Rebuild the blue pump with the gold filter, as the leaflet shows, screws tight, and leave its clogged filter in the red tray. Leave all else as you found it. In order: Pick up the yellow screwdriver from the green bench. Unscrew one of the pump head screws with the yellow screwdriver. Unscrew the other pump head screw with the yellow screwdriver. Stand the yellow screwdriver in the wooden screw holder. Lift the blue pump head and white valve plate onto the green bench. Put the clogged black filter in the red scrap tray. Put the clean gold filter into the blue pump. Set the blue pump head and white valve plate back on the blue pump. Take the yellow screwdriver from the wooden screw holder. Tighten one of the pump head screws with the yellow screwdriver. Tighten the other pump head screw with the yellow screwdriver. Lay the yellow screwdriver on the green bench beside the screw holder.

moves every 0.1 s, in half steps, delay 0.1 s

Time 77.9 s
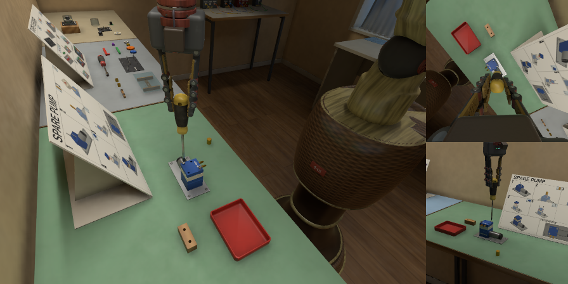C540 R487563358501600501403501526031e580458388

R502496502500628500500
R502496502500628500500
R504498502500630500500
R504496500500630500500
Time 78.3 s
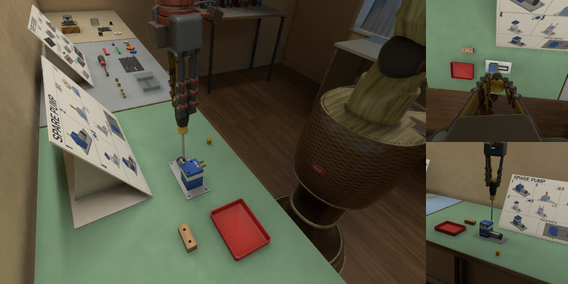C540 R487563358502600500460501592031e580459388

R504496500502630502500
R502496500502628502500
R502496500500628500500
R502496500498630500500
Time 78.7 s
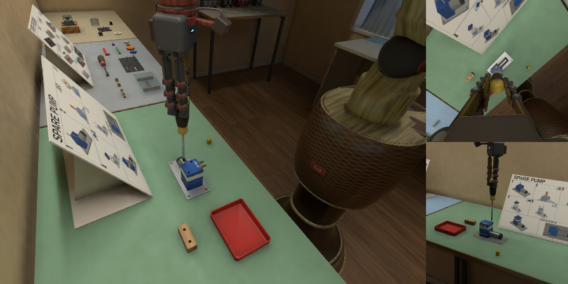C540 R487564358501600499546500589031e580458388

R502496502500630500500
R504496502500628502500
R504496500500624502500
R504496500500608502500
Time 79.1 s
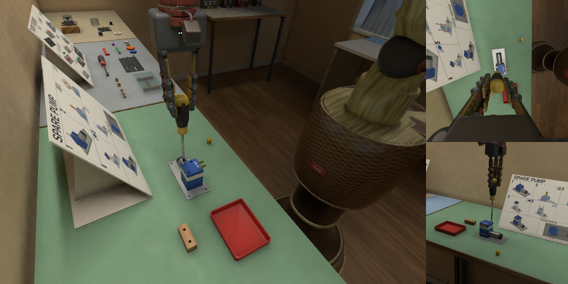C540 R487563358500600498598501520031e581458389

R504498500500586500500
R502504500500550500500
R502510500
hold
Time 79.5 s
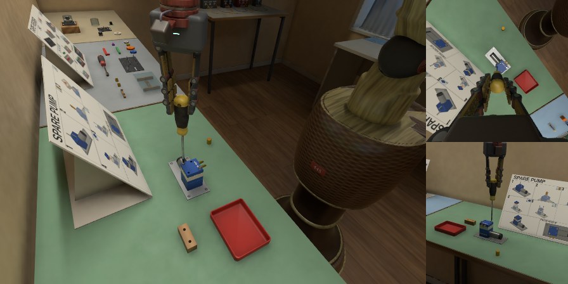C540 R487565358500600498598500480031e581458389

hold
hold
R502500502500452500500
R502500502500404500500
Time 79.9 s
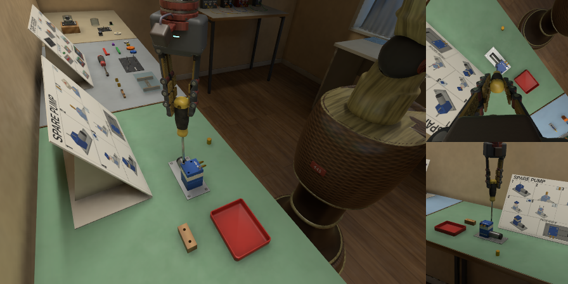C540 R487565358500600498599500490031e581458389

R502500502500378500500
R502500502500376500500
R502500502500374500500
R502500502500374500500
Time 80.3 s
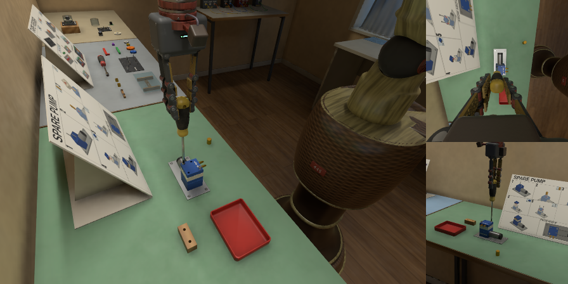C540 R487565358501600498573500568031e580458389

R502500502500374500500
R502500502502374500500
R502500500502374500500
R502500500502376500500
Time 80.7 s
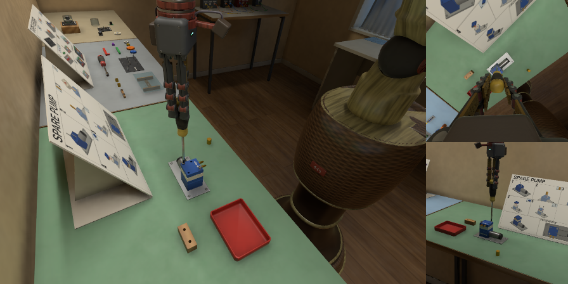C540 R487565358502600499496501600031e579459388

R502500502502376500500
R502498502500374500500
R502498502500374500500
R502498502502374500500
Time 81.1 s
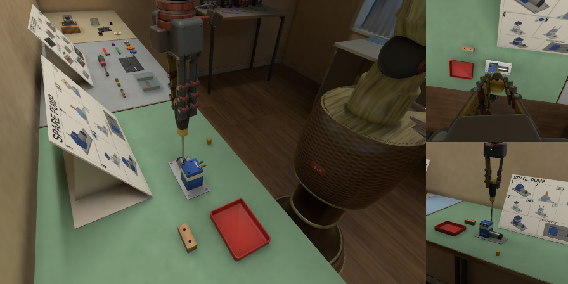C540 R487565358501600500421501562031e579459388

R502498502502376500500
R502498502502376500500
R502498502502376500500
R502498502502376502500
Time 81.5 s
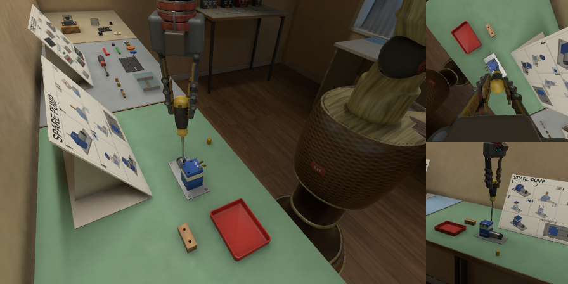C540 R487565357500600501402501480031e580459388

R502498502500376502500
R502498502500376502500
R502498502502376502500
R502498502502384502500
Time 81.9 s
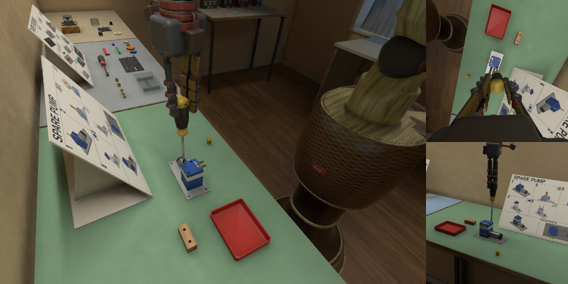C540 R487565358499600500451500413031e581458388

R502492502502424502500
R502486502500476502500
R502484502500544502500
R502488502502596502500
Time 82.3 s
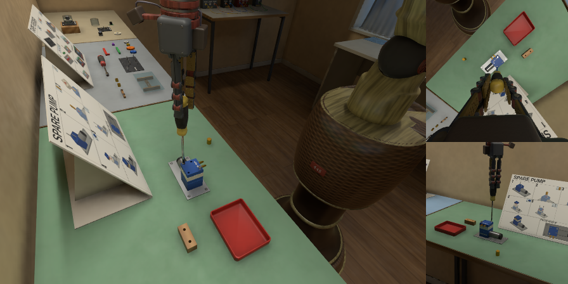C540 R487563358498600500471500404031e582457388

R502494500502622500500
R500496500500628500500
R502498500498628500500
R502498502500630500500
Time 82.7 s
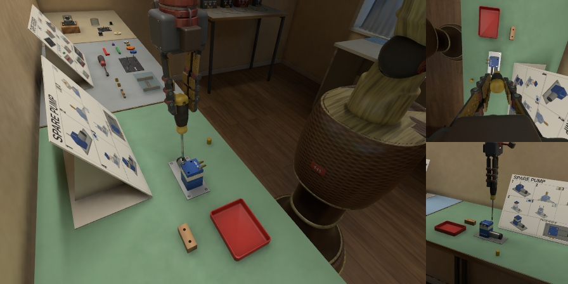C540 R486563358499600502408500460031e581458388

R504496502500630500500
R502496500500628500500
R502496500500628502500
R502496502500630500500
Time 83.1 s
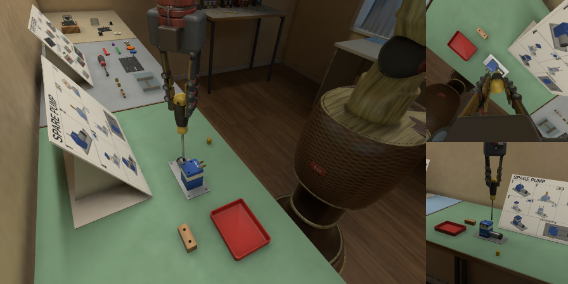C540 R487563358501600501411500546031e580458388

R502496502500630500500
R502496502500628500500
R502496502500628500500
R504496502500630502500
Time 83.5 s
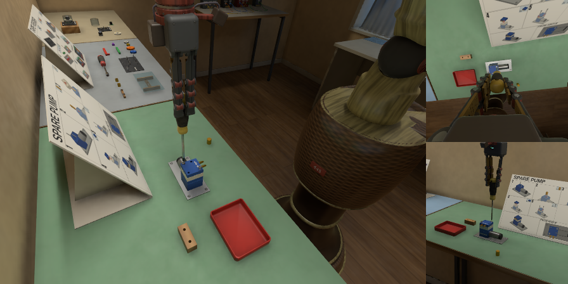C540 R486563358502600500481500598031e579459388

R504496500500630502500
R504496500500628500500
R504496500500628500500
R502496502500630500500
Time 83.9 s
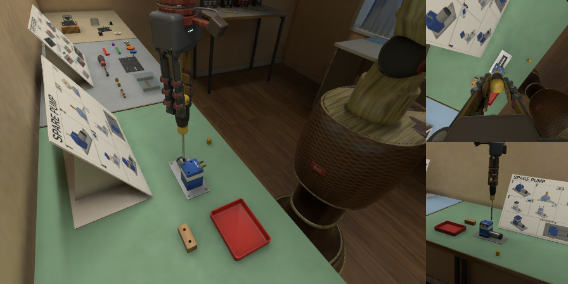C540 R487563358502600499565500576031e580458389

R502496500500630502500
R504496500500626502500
R504496500500608500500
R504498500500584500500
